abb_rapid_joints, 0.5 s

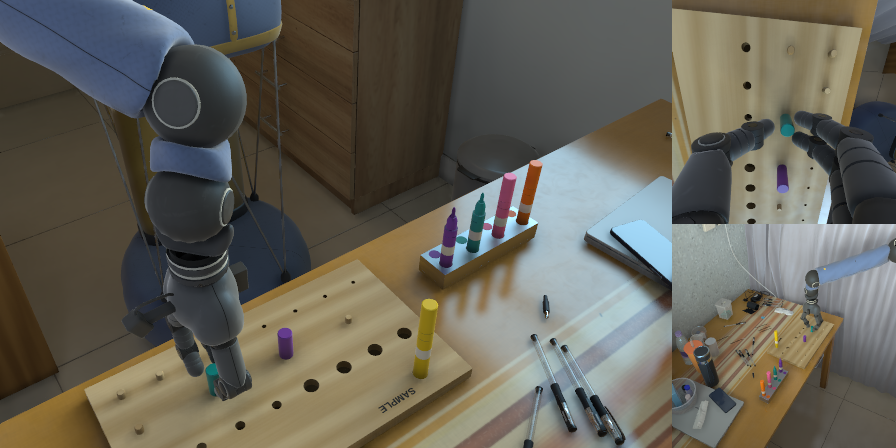R joints 111 32 -129 80 -69 24 -46, 889 -323 63, -5 -1 -100, -100 -4 5, 24, tips 0 -24 177, 15 22 178, -15 22 178. Torso joints 551. Base. Camera 1369 -461 686, -65 42 -64, 54 84 0
MoveAbsJ [111.3,31.9,-128.6,80.3,-68.8,23.7,-46.4], vmax, fine, tool0;
g_MoveTo 23.8;
Set_thumb [0.0,-24.1,176.6];
Set_index [15.2,22.4,178.1];
Set_middle [-15.2,21.9,177.6];
Set_torso [551.5];
Set_base [0.0,0.0,0.0];

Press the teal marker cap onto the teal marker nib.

MoveAbsJ [110.7,32.0,-128.6,80.4,-68.3,23.1,-46.2], vmax, fine, tool0;
g_MoveTo 7.9;
Set_thumb [0.0,-15.3,176.6];
Set_index [15.2,13.9,178.2];
Set_middle [-15.2,14.1,177.8];
